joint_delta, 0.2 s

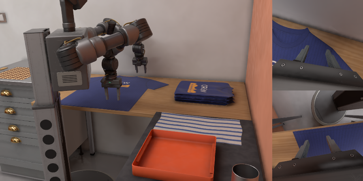R joints 105 -20 -110 129 -61 -7 165, 251 36 69, 1 5 -100, -94 33 0, 58. L joints 108 62 -129 94 -70 -12 9, 499 583 69, 12 31 -94, 92 -38 0, 57. Torso joints 699. Base. Camera 222 -1460 628, 11 94 -33, 99 -12 -4

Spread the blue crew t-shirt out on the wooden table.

R476494505499474483553497 L494509495498519489470498 T501 B500500500
